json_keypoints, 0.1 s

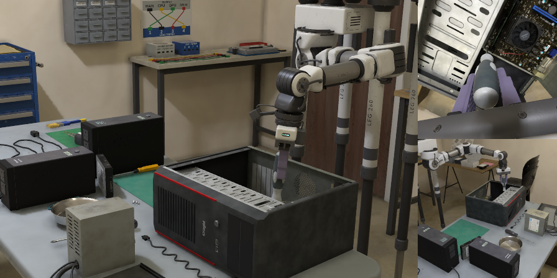R 738 308 228, 9 -2 -100, -79 -61 -6, 31. Base. Camera 1837 1256 731, -64 -71 -28, -75 67 1
{"arm": {"points": [726.7, 310.5, 347.9, 757.8, 323.4, 229.9, 717.7, 292.0, 226.9]}, "base": [0.0, 0.0, 0.000]}

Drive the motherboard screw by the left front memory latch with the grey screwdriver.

{"arm": {"points": [730.9, 310.9, 346.0, 761.2, 311.1, 228.1, 720.0, 306.9, 224.8]}, "base": [0.0, -0.1, 0.000]}
